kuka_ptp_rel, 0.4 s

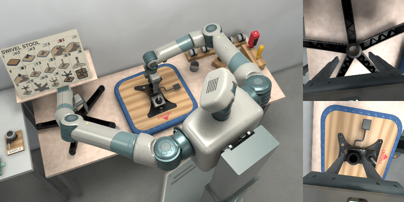R joints 77 19 -96 94 -104 81 -2, 586 -37 149, 0 0 -100, -98 20 0, 70. L joints 83 39 -118 60 103 -60 19, 713 419 90, 0 0 -100, 1 -100 0, 122. Torso joints 756. Base. Camera -286 512 1784, 42 -26 -87, -58 -82 -4

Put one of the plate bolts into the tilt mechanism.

R: PTP_REL {A1 2.70, A2 2.01, A3 1.53, A4 4.18, A5 2.42, A6 2.55, A7 1.45}
